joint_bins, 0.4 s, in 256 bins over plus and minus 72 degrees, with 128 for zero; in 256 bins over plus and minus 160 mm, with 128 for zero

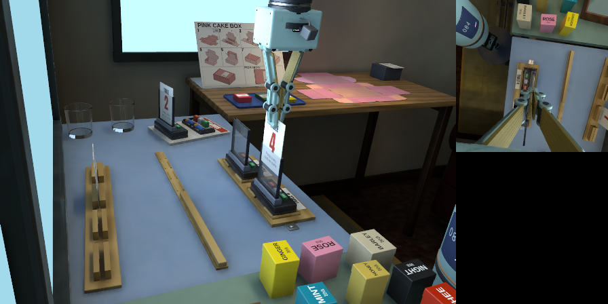R joints 12 19 123 0 38 -121, 598 -118 1105, 0 0 -100, 95 32 0, 0. Torso joints 163. Base. Camera 771 754 1402, -7 -91 -41, -100 5 7

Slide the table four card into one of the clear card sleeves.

128 134 132 128 118 128 1 128 128 128 128
